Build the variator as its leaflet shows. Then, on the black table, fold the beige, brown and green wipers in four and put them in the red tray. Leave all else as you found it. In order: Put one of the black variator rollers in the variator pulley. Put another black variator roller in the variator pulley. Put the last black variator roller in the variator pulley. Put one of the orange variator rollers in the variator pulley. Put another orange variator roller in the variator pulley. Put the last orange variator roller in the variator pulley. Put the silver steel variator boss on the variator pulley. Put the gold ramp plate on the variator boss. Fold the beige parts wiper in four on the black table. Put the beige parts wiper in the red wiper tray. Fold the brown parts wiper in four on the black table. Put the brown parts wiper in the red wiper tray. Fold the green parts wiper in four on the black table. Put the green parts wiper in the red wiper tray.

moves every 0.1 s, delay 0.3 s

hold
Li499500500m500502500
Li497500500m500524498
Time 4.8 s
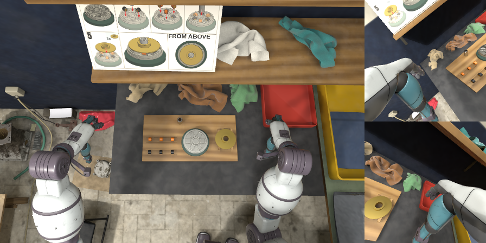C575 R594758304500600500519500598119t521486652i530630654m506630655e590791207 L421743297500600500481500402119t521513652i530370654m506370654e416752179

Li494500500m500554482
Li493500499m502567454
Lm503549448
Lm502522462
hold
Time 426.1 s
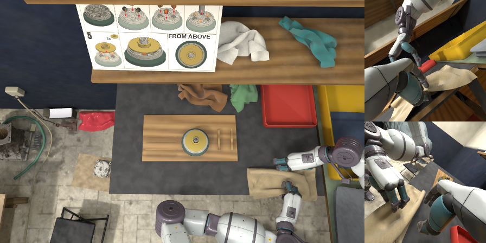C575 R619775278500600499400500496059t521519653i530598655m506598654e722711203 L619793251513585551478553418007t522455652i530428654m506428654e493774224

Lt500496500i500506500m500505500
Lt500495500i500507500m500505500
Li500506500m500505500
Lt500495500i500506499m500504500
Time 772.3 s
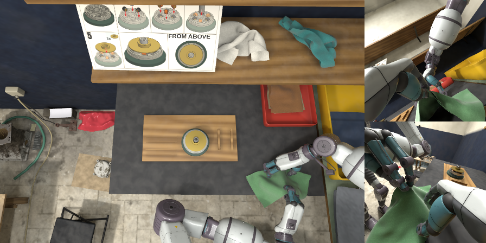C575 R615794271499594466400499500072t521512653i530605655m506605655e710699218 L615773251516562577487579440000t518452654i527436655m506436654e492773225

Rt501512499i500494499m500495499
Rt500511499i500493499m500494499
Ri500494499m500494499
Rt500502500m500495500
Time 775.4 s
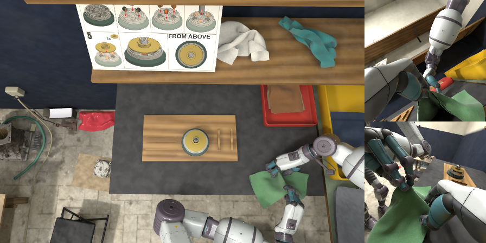C575 R615794271500594466400499500027t522536652i530583654m506585654e710700218 L615773251516562577487579440000t518452654i527436655m506436654e492773225

hold
Ri500499500m500498500
Rt500502500i500499500
Ri500498500
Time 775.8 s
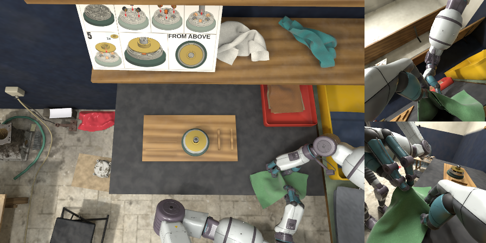C575 R615794271500594466400499500018t522541651i530579653m506581653e711700218 L615773251516562577487579440000t518452654i527436655m506436654e492773225

Rt500502500m500498500
Rt500502500i500498500m500498500
hold
Rt500502500i500498500m500498500
Rm500497500
Rt500502500i500498500
Rm500497500
Rt500502500i500498500
Rt500502500i500498500m500497500
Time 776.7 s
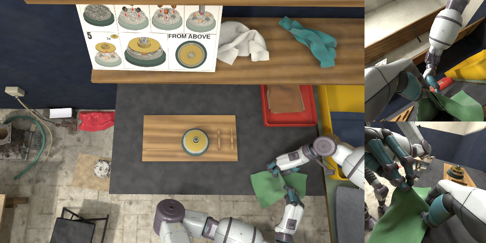C575 R615794271500594466400499500010t522546651i530574653m506578654e710700218 L615773251516562577487579440000t518452654i527436655m506436654e492773225

hold
Rt500502499i500498499m500497499
Rt500505499i500497499m500496499
Rt500502500i500498500m500498500
Rm500499500
Rt500502500i500498500m500499500
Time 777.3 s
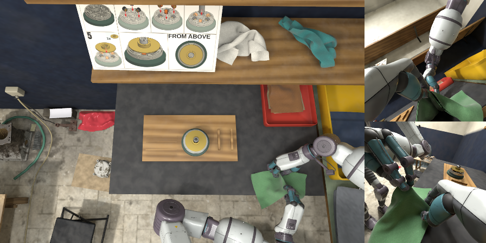C575 R615794271500594466400499500004t523549651i530571653m506574654e710700218 L615773251516562577487579440000t518452654i527436655m506436654e492773225

Rt500503499m500498499
Ri500498500
R500499500m500498500
R498496501502500500500i500497499 L500499500
R496492502503500500500t500503499m500498500e501491500 L499497500
R495487503505500500500 L498495500
R494484503506500500500t500504499 L498494499
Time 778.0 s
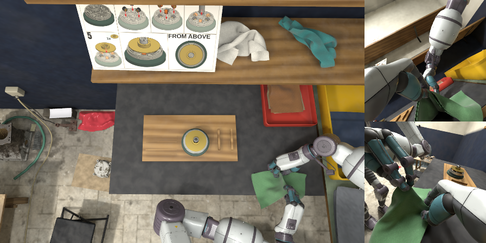C575 R615794271500594466400500500001t522549651i530570654m506572653e711700218 L615774251516562577487579440000t518452654i527436655m506436654e492773225

R495483504507500500500 L498493499
R496482505507500500500 L499491500
R498482506507500500500e504485497 L499491501e501496504
R498481506507500500500 L499490501e501496504
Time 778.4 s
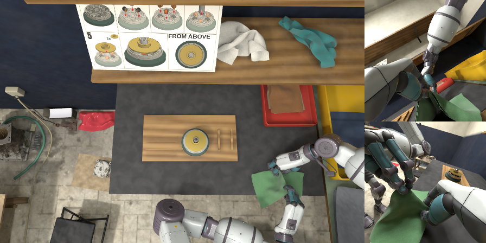C575 R613789272500596473400500500001t522549651i530570653m506571654e711696218 L614772251516562577487579440000t518452654i527436655m506436654e492772225

R499481506506500500500 L499490500e502496504
R500481505506500500500 L499489500
R502480506506501500500 L500487501500501500500
R503479507505503500500 L501485503500502500500
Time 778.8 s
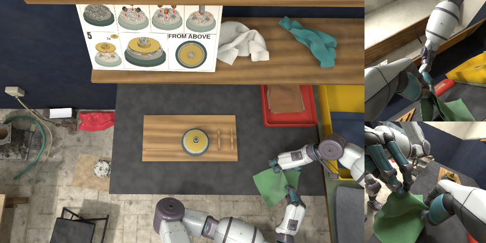C575 R612781275500598483400500500001t522550652i530570653m506571654e713690216 L614768251516562577487579440000t518452654i527436655m506436654e492771226

R505476509505503500500e507485493 L501484505499502500500
R506476509505503500500e506484493 L502483507499502500500e499490510
R506477509505503500500e506485492 L502482509499502500500e499487511
R507479510505503500500e506487493 L503481510500503500500e498486510
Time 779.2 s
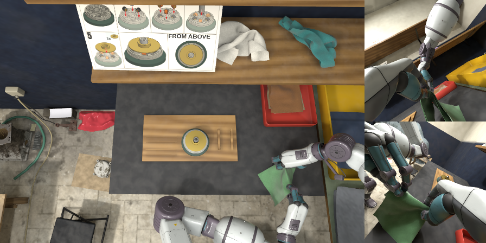C575 R613773278500600490400500503001t522550652i530570653m506571654e716685214 L614762252517562577486579440000t518452654i527436655m506436654e492770228

R508483511504503500500e505490493 L502486510499503500500e497490508
R509486512504505500500 L502487512500504500500e493488508
R511488514503510500500 L501489514499508500500e482481508
R514491515501515500500 L501492516499512500500e471475508
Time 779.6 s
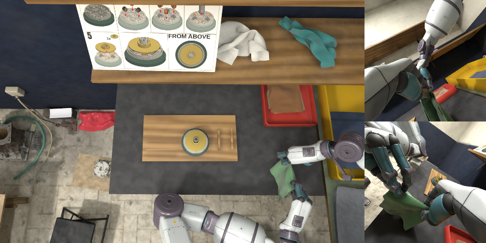C575 R616763283500600498400500507001t522550652i530570653m506571654e719678210 L615755256520563575484578439000t518452654i527436655m506436655e491764233

R518493517500517500500 L501493519499514500500e465470507
R521493518500518500500 L501494522499514500500e465467506
R524494519501518500500 L502494526499515501500
R525495520501518500500 L503495527498515501500
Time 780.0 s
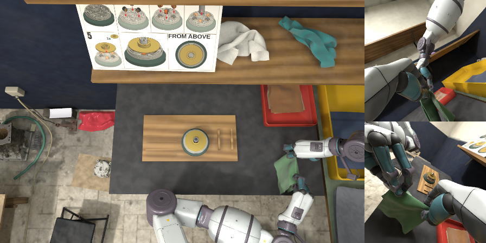C575 R620760288499600500402499522001t522550651i530570653m506571654e720675208 L616752261528563572477577441000t518452654i527436655m506436655e485758235

R525496520501518500500 L503495528498515500500
R524495519500518499500e501484494 L502495529498515500500e473467503
R521496518500518499500e499481496 L502495529498515500500e476467503
R517496517501517500500e496479498 L502494529498515500500e479469502
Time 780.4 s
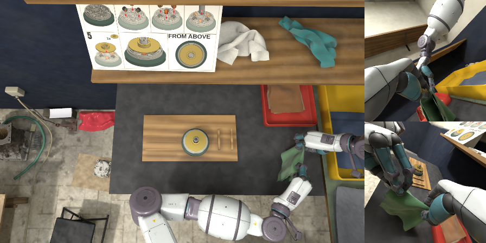C575 R630757295499600500411499545001t522550651i530570653m506571653e723670204 L618750271540565564464576446000t518452654i527436655m506436655e473746237

R513496515501517500500e496480499 L501495527498515500500e483473501
R510496513501518500500e497484499 L500496526498515500500e484475501
R508496510502518500500e499490498 L499496526497514500500e488477502
R506496509502517500500t500505499i500496499e500493497 L497495527497514499500e490477502
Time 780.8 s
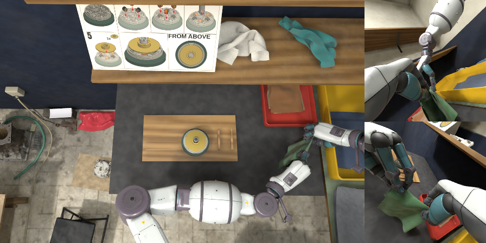C575 R638756303499600500425499566000t523550651i530571653m506571653e723664202 L620748282552567554454575452000t518452654i527436655m506436655e464734239

R506495508502517500500t500507497i499494498m500498499e501496498 L496495527497514499500e492478503
R504496508502518500500t500509497i499493498m500497499e502501498 L494497527497514500500
R504496507502518500500t501512496i499491497m500496499e504505497 L493497528496513500500
R504497507502518501500t501514495i500490497m500495498e501503500 L493496528496513499500
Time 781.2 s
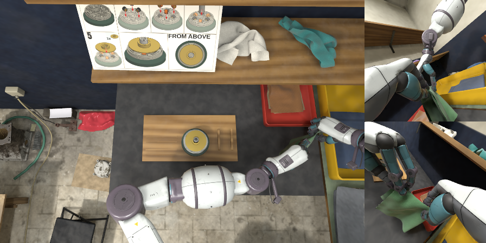C575 R641754307499600502443498582000t522550652i530570653m506571654e722659202 L620746292561568541445574460000t518452654i527436655m506436655e459724240

R504497508502518501500t502515494i500489496m500495498 L494498527497513499500
R503497509502518500500t502516494m500495498 L494497527497513500500
R503500510502518500500i500488496 L494499527497513500500
R503499511503516500500 L495498528497512500500
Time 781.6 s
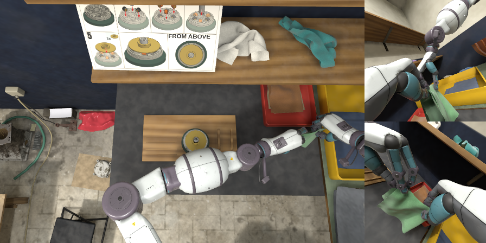C575 R642752310498600505465495594000t522550652i529570654m506570654e723660201 L618744302568569526439572467000t518452654i527436655m506436655e458716242

R503500513502511500500 L496501526496507500500
R503501515502506500500m500495498e493499508 L497499526496503499500
R503501517502504500500e492500509 L497501525496500499500
R502500518502503500500 L498500526497499499500
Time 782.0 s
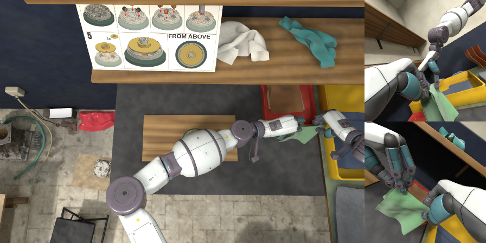C575 R643752314499600508488492599000t522550652i530570654m506570653e722662203 L616744311572569511435572476000t518453654i527437655m506436655e462709246

R502501519501503500500m501495498 L497501526496498499500
R501500521502502499500 L498499526496498499500
R501501523502502499500 L498500525496499499500
R500502522502502500500e488502514 L499501524497499499500
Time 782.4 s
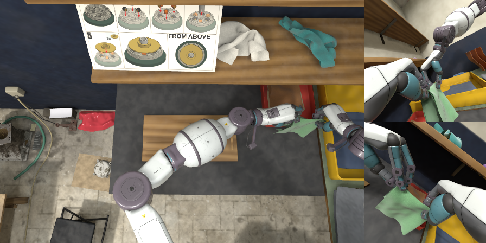C575 R644752321499600510494490599000t522550652i530570654m505569653e719662207 L616744321573568507436572473000t518453654i527437655m506435655e467709250

R500501519501502500500e489502511 L499500520498499500500
R500500514501502500500e493501507 L499500514498498500500
R500500508 L499500508
R501500504 L499501505
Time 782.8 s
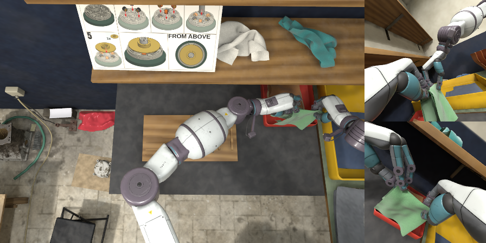C575 R644752330500599512497488599000t523550652i530570654m506569653e714664212 L616744330574567503437571468000t518453654i527437655m506436655e473708253

hold
hold
hold
hold
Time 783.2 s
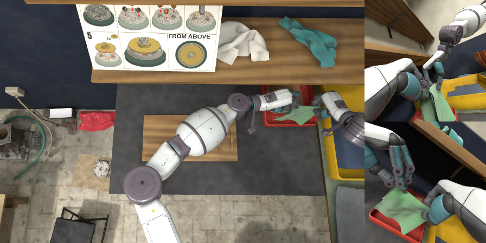C575 R643752334500599513498487599000t523550652i530570654m506569653e712664214 L616744334574567503438571467000t518453654i527437655m506436655e475708254

L499500500500500500500
hold
hold
hold
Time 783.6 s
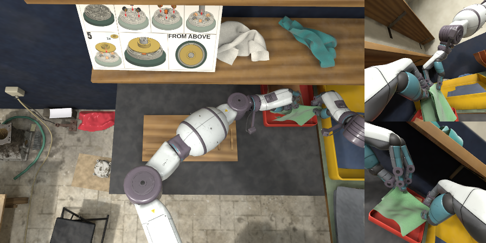C575 R643752334500599513498487599000t523550652i530570654m506569653e712664214 L616744334574567503438571467000t518453654i527437655m506436655e475708254

hold
hold
hold
hold
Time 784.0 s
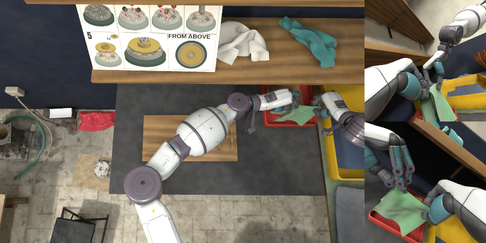C575 R643752334500599513498487599000t523550652i530570654m506569653e712664214 L616744334575567503438571467000t518453654i527437655m506436655e475708254

hold
hold
hold
hold
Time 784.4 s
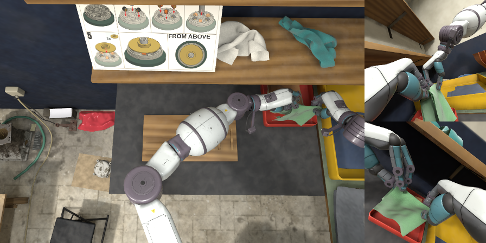C575 R643752334500599513498487599000t523550652i530570654m506569653e712664214 L616744334575567503438571467000t518453654i527437655m506436655e475708254

hold
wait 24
R501501500 L499504501
R501501501 L499508502499499500500
R501502503 L499514503498498500500
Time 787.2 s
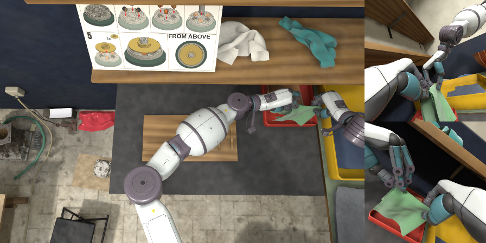C575 R643752334500599513498487599000t523550652i530570654m506569653e712664214 L616744334575567503438571467000t518453654i527437655m506436655e475708254

R502503505 L498517505497497500500
R502504506 L498519506496497501500
R502505506 L498518508496497500500
R502508507 L498517509496497500500
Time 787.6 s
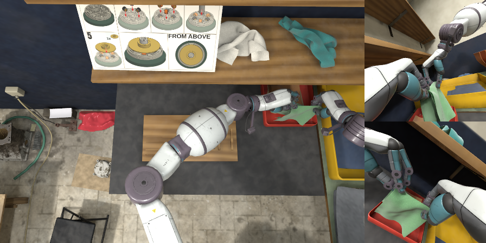C575 R644752334500599513498487599000t523550652i530570654m506569653e712664215 L616747334575566503439571465000t518453654i527437655m506436655e476710254

R502512509 L498517510495496500500
R501515511t501516494i499487495 L499516512494495501500
R501517512e492507508 L499516514494495501500
R501516512 L498515515494495501500
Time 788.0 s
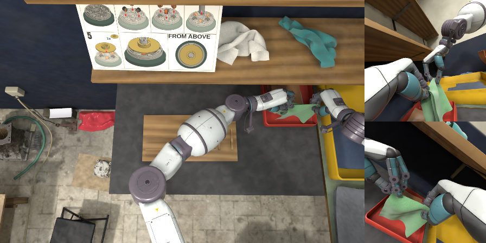C575 R644755338500599513498487599000t523551652i531570654m506569653e710667217 L616755338575566501440568458000t518453654i527437655m506435655e479714254

R501514512 L498514514495495501500
R501515512 L498515514494495501500
R502515513500501500500 L498515515494495502500
R501514514 L499515516494496502500
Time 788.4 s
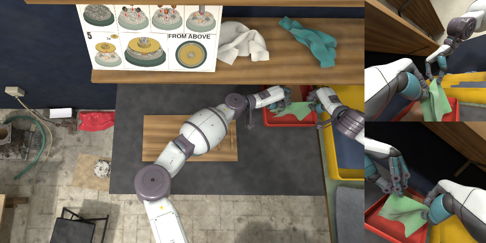C575 R644761342500599512498488599000t523551652i530570654m506569653e707669220 L616760342575566500443564449000t518453654i527437655m506435655e481715255

R501514514 L499514516495496502500
R502513514500500500500 L498514516495495501500
R502512514 L498512516495495501500
R501512514499500500500e487508510 L499511515494496501500
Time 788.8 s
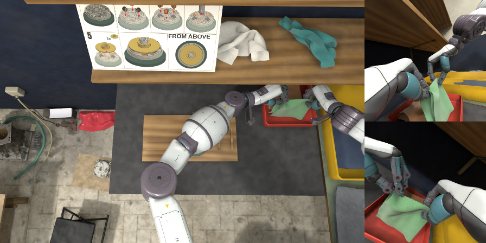C575 R644767347500599512499488599000t523551652i530570654m506569654e703674224 L616765348574567498445559442000t518453654i527437655m506435655e486715257

R502511514e486507511 L499510516495496502500
R501510514e487506509 L498511515495496502500
R502511513 L498510515496497501500
R501510513 L498510514497497501500
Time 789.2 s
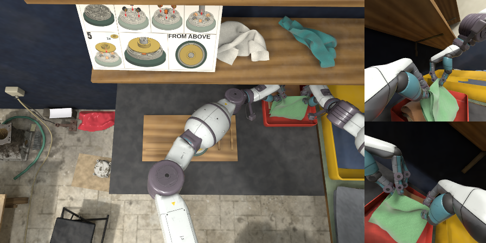C575 R644772354500599511499489599000t523551652i530570654m506569654e697678229 L616770355574567496448554434000t518453654i527437655m506435655e493716259

R502510513 L499510514497498502500
R502509513500501500500 L498510514496498502500
R502509513 L498509515496498501500
R502508514500500500500 L498510514496497501500
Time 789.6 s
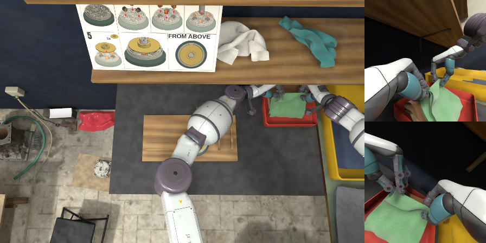C575 R644776358500599511499489599000t523551652i530570654m506569654e693681231 L616774359574567495449550430000t518453654i527437655m506435655e497716261

R502508514 L499508514497497501500
R502508513 L498508514497497502500
R502507513 L499508514497498502500
R502506513500500500500 L498507514496498501500
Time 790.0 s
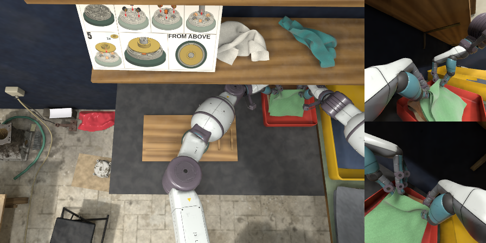C575 R644780364500600510500490600000t523551652i530570654m506569654e687687234 L615777366573567493451545426000t518453654i527437655m506435655e506717262

R502507512e486509508 L498506514496498501500
R502505510 L498505511497498501500
R501503508 L499504508498498501500
R502501506 L498502506
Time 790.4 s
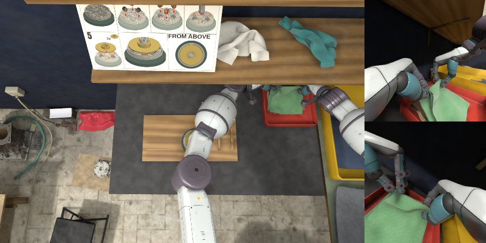C575 R644782368499600510500490600000t523551652i530570654m506569654e684691236 L615779370573567491452542423000t518453654i527437655m506435655e512717263

hold
hold
hold
hold
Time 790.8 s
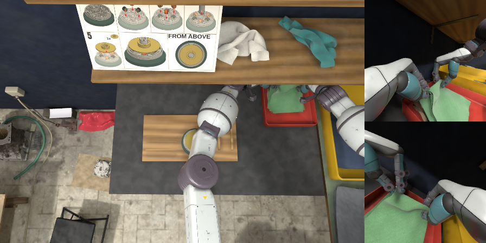C575 R644784372500600510500490600000t523551652i530570654m506569654e680693238 L615780373573567490453539421000t518453654i527437655m506435655e518718264

hold
L498501501
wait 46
R501500501
L498501502499499501500
R501501501 L498502503
R502502502 L498502504499499501500
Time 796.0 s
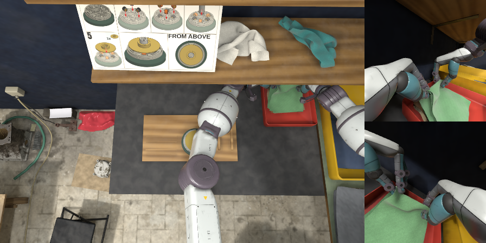C575 R644784372500600510500490600000t523551652i530570654m506569654e679693238 L616781373573567490453539421000t518453654i527437655m506435655e518718264

R502502503 L498503504498498501500
R502502504 L498503504498498501500
R502502504501500500500 L497503504498498501500
R502502503 L497503504498499501500
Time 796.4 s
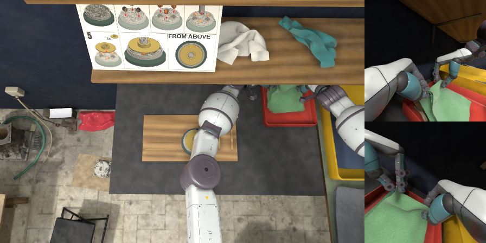C575 R644784372500600510500490600000t523551652i530571654m506569654e679694238 L615781374573568490454538420000t518453654i527437655m506435655e520718264

R503501502 L498503504
L499502503499499501500
R503500501
hold
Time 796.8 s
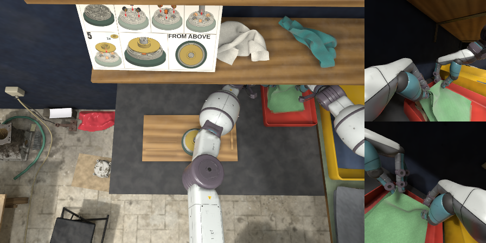C575 R644785374500599511500489599000t523551652i530570654m506569654e677696239 L615782375573567489455535418000t518453654i527437655m506435655e522719264

hold
L497501501
hold
hold
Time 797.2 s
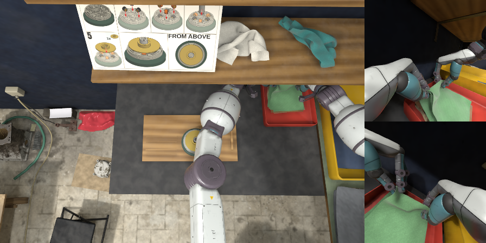C575 R644785374500599511500489599000t523551652i530571654m506569654e677696239 L615782376573567489455535418000t518453654i527437655m506435655e524719264

Rt501514495i499488495
R502499500t500507498i499493497m500498499
R502498501t499496501i499500500m500503501
R502497503t499493502i500502500
R502498503t498488502i500506501m500507501
R500498503t499494501i500503500m500502500
R500498503t499495500i500504500m500504500
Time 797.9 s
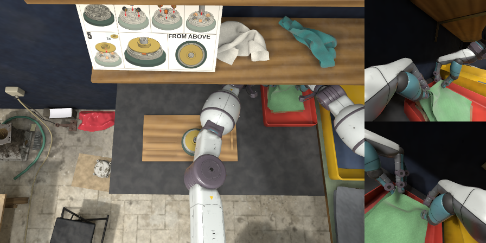C575 R644785374500599511500489599001t523549652i530571654m506571654e677696239 L615782376573568489455535418000t518453654i527437655m506436655e524719264

R500498504t500500499i500500499m499500500
R499499504t500497500i500503500m500504500
R499498503t500499500i500501500m500501500
R500496502503500500500t500496500i500504500m500504500
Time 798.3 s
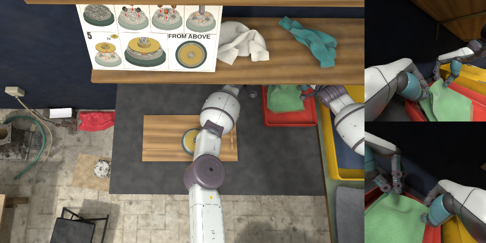C575 R645784376500599511500489599014t521541653i530575654m506575654e676696239 L615782376573568489455535418000t518453654i527437655m506436655e523719264

R501494500505500500500t500493500i500507500m500507500
R501492498508500500500t500493500i500507500m500507500e513485496 Lt505480493i502509497m500504497
R500490496510500500500 Lt504488496i502502499m500502498
R500489495511500500500 L501500501t504498499i502496500m500497500
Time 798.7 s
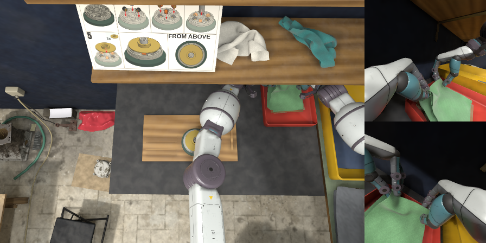C575 R645783377500599514500486599022t521537653i530579654m506580654e676696239 L615782376573568489455535418000t518453654i527437655m506436655e523719264

R500490493511500500500 L501499502t504496499i501497500m500499500
R500489491510500500500 L502499502t504498499i501490501m500496501
R501488489510500500500 L502499503t505495498i501493499m500499500
R501488486510500501500 L502499503t504499498i500490498m500497500
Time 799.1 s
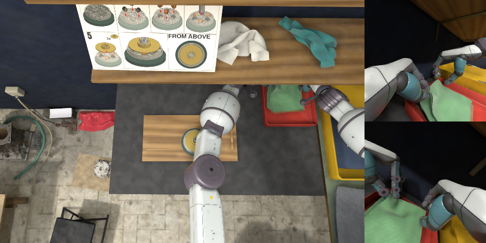C575 R644779376500597526500474597031t521532653i530584654m506584654e682691237 L615782376573568489455535418000t518454654i530437655m506435654e524719264

R502488483510500501500 L501499502t502505499i500489497m500494500
R502489482509500500500e529513479 L499499502t501511500i499486498m500491500
R501489481508499500500e525509482 L497499501t499511501i500493501m500490500
R501490480505499500500 L494499500i500499502
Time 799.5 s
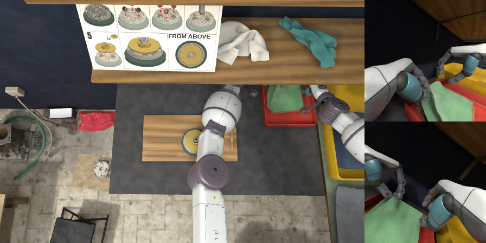C575 R645773370500591541500459591032t521532653i530584654m506584654e696696229 L616782377573568489455535418002t523452652i530426653m506431654e527719264

R503491478 L491499500t498505501i500502502m500495500
R503491477501500500500 L490498500t499503500i500501500
R503491475501500500500 L490497500
R504492472501500500500e521497482 L490497500i500499500
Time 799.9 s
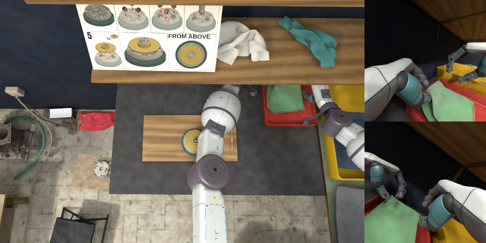C575 R645769364500588548500452588032t521532653i530584654m506584654e704698224 L614781377572568489455535418021t522462653i530419654m506421654e526719264

R504492472e520495482 L489496500
R504494476501500500500e517496484 L487496500
R502496481 L488495499
R501498488 L488494498502501500500
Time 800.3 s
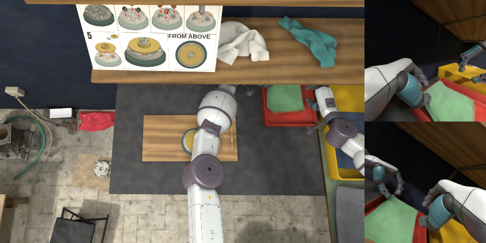C575 R647765353500587550500450587032t521532653i530584654m506584654e712697217 L610780378573568489455535418024t521464653i530419654m506420654e522718264

R501499494 L488492497504502500500
L488490493505503499500
L488488489506503499500
L488485486506503499500
